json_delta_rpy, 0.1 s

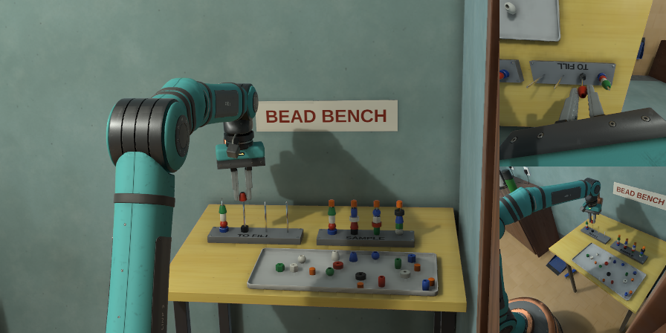R 779 -283 111, 0 0 -100, 5 100 0, 17. Camera -1025 -99 757, 95 -11 -30, -13 -99 -5

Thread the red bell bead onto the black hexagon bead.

{"arm": {"position": {"x": 0.4, "y": 0.5, "z": -6.4}, "grip": 0.12}}
